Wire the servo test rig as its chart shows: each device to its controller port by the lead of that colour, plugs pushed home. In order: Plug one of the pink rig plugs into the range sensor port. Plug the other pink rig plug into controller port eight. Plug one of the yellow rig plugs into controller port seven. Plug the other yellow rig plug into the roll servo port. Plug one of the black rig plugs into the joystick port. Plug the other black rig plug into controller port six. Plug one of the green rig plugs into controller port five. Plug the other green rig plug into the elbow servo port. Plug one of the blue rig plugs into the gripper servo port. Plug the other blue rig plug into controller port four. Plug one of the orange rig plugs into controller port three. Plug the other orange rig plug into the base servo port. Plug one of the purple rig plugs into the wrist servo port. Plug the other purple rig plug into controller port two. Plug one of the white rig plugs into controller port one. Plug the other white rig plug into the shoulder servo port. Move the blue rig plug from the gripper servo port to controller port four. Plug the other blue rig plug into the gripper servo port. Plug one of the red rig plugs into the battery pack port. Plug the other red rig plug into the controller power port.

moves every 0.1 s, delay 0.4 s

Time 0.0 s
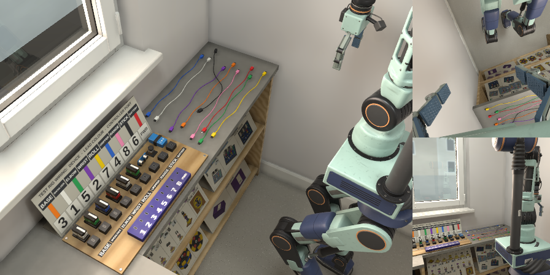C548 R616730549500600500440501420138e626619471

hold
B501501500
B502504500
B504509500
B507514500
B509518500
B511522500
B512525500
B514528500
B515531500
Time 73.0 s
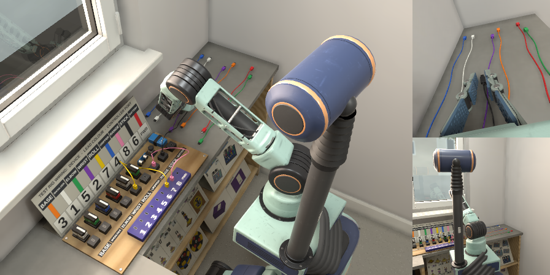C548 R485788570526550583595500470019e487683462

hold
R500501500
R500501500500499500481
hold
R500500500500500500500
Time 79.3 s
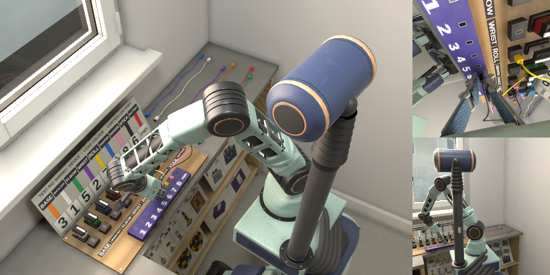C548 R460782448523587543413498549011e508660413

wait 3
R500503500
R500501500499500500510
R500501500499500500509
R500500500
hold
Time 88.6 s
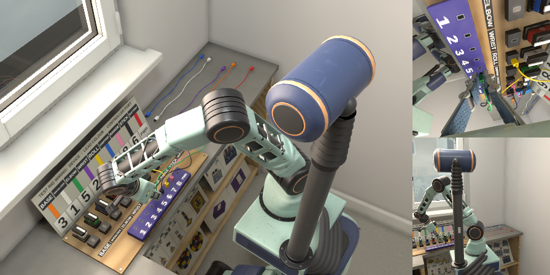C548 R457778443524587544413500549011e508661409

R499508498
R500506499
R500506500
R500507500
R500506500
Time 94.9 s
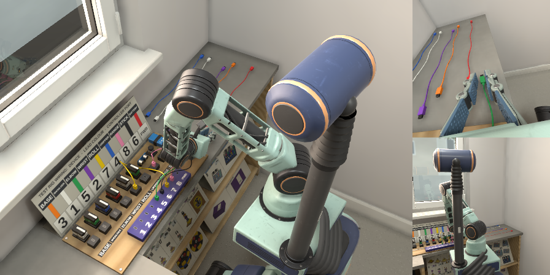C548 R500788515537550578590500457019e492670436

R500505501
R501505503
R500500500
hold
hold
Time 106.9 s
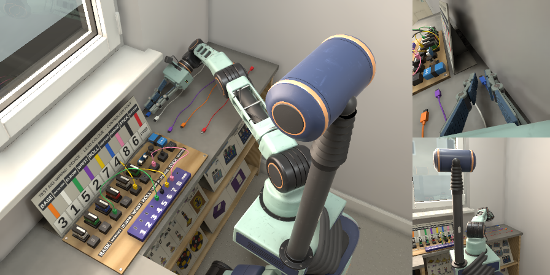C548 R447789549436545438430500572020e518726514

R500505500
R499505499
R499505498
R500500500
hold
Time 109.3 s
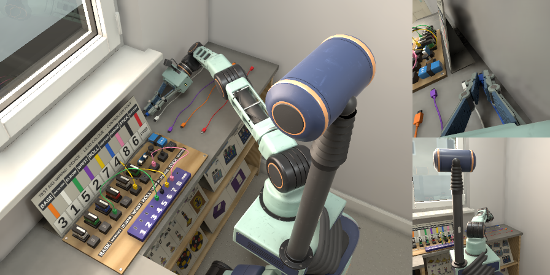C548 R446791549436545438431500572011e518728514

R530476471510499494500
R526467466516499490500
R519462463521498486500
R512459460525497484500e496421419
R506461458526497483500
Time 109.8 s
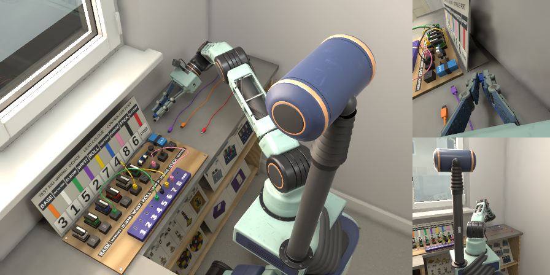C548 R456786541436549441431498573011e518705509

R500465457525497482500
R496469456525497481500
R491477454525497480500
R487484453524497480500e526481451
R481492450524496480500
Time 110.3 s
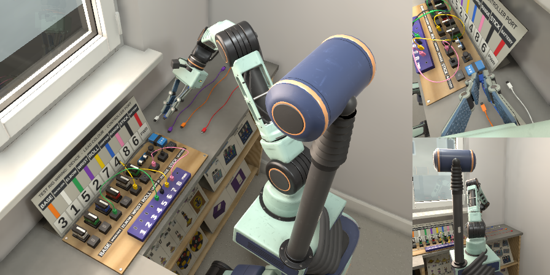C548 R465766521452581467429486569011e518662472

R477497449523496480500
R475502448522497481500
R477505450521498482500
R480512457518498485500
R484519466513498489500
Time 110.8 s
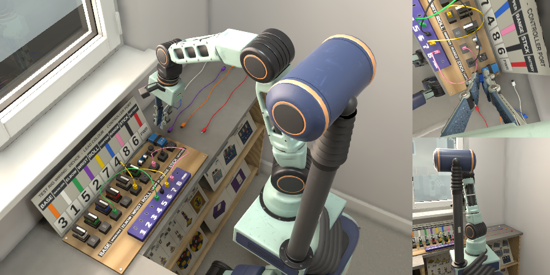C548 R460755496486599507419485557011e531647440

R489528477507499494500
R493534485503500498500
R495534490
R496530493499499500500
R497522495
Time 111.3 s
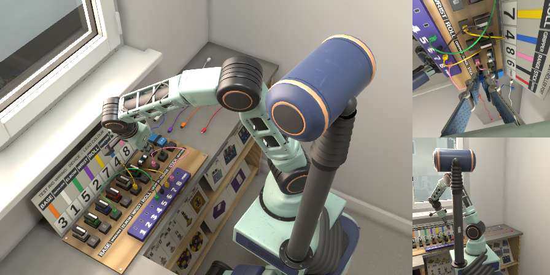C548 R449760471514590540413492549011e514654424

R499514497
R500506499
R500502500
hold
hold
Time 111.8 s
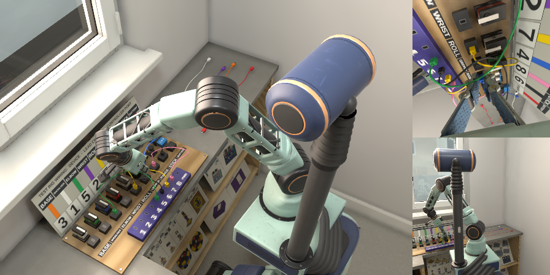C548 R446776465516589543413493548011e503661419

R499503499
R498506498501500499500
R498507498
R499506499
R500507500
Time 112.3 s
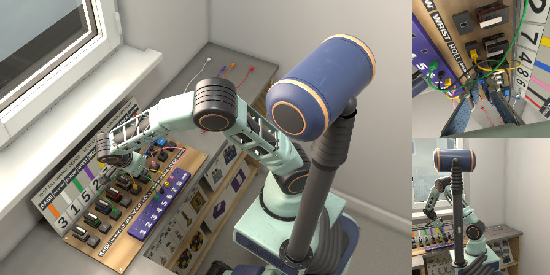C548 R446778465516589542413493548011e503661418

R500508500
hold
R500506500
hold
hold
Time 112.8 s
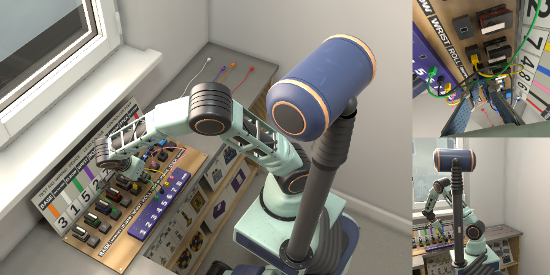C548 R445781464517589543413493548011e500664417

R500508501
R500510501
R500510501
hold
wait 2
R499503501
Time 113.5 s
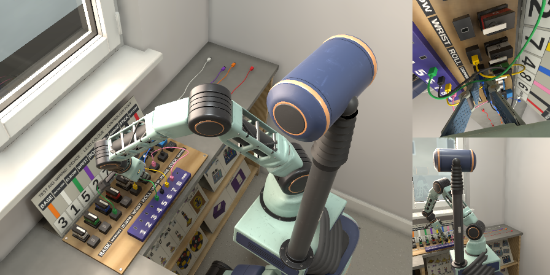C548 R446782464517588544413493548011e500664417

R499501500499500500510
R499501500499500500509
hold
hold
R501499500
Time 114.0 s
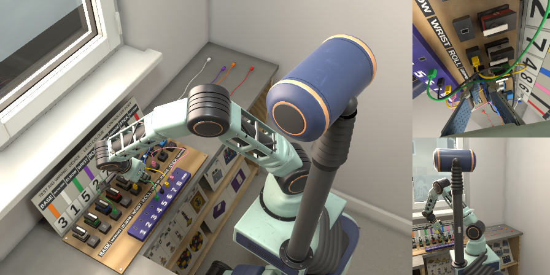C548 R446783464517588543413494548011e499665417

R501495500
R500489500
R500478500500499500500
R501468502500496499510
R502459507500491496500
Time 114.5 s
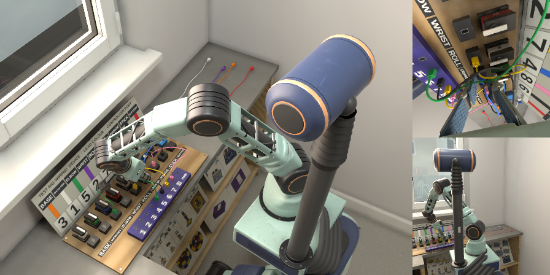C548 R445783464517589543413494548020e499664417

R502457512500484492500
R502459518501476488500
R503466523501471484500
R503476528500469480500
R504485532500468478500
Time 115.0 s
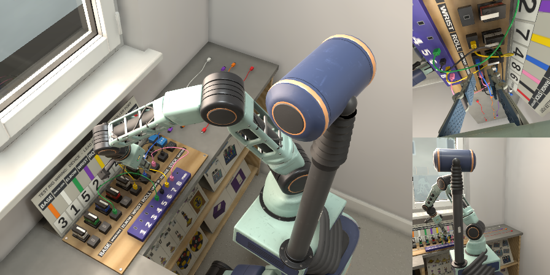C548 R446767466516588544408497539030e507659420

R504493532501468477500
R504498532501469477500
R503501532501469476500
R504500533501468476500
R504500533501468477500
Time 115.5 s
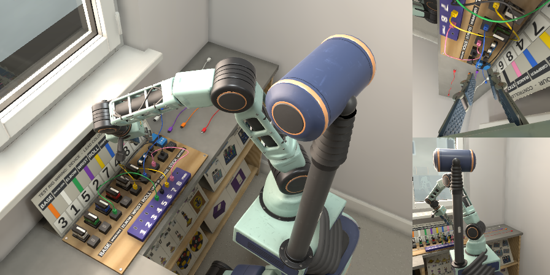C548 R448753480518583554406530485030e513654426

R504499533501469477500
R503500532501469477500
R503500532501468476500
R504500532501469476500
R504500532501469476500
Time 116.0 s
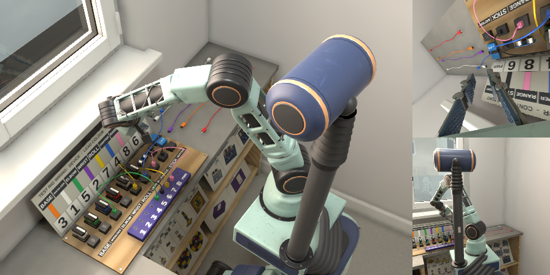C548 R450753498517574566451564441030e511655430

R503503532501469476500
R503507530502470475500
R503514529504472473500
R503520527505474472500
R503525526505475471500
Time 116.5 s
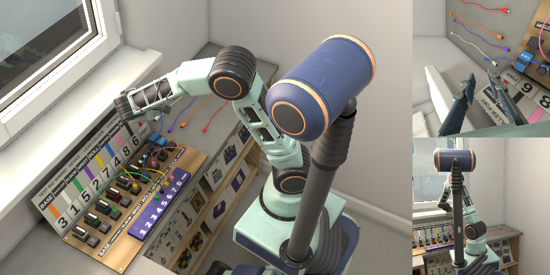C548 R452753516508567574522571433030e513654436

R503526526506475471500
R503527526507476471500
R503529524506478473500
R502532521505481477500
R502532518504485482500e474525504
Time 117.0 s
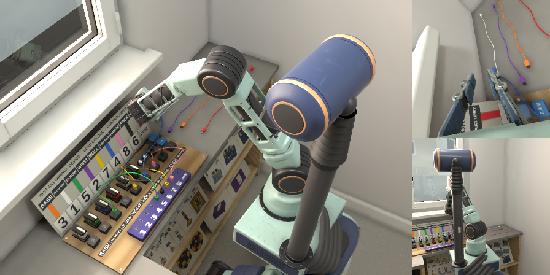C548 R454763532502559581582546465030e507658441

R501531514503489488500
R501528510502493492500
R501520507502497496500
R500512504501499498500
R500505502
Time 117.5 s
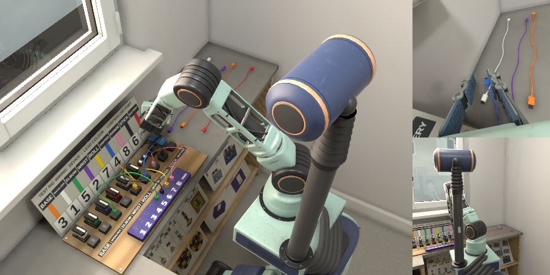C548 R455779543497551586600506500030e493670445

hold
hold
hold
R500500501498499500491
R500501502495497499500
